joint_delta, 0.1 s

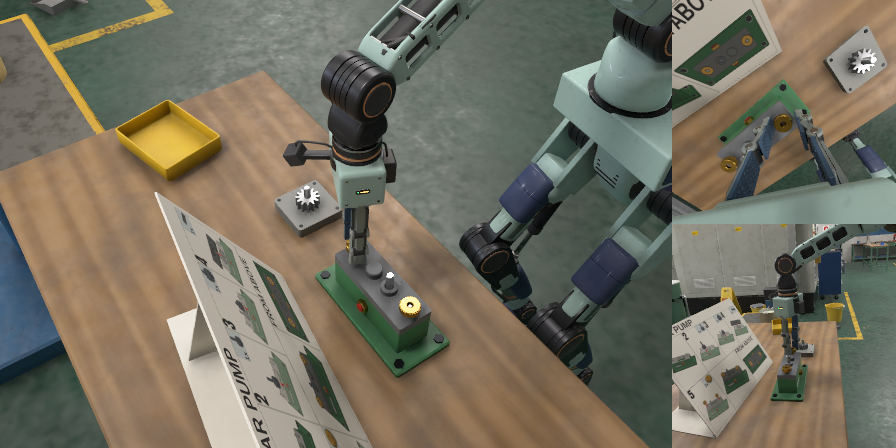R joints 1 44 14 72 -11 65 31, 630 70 104, 0 -1 -100, -31 -95 1, 38. Torso joints 332. Camera 926 619 840, -29 -60 -75, -89 45 -1

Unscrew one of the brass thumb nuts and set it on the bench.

R463493435503553492752500
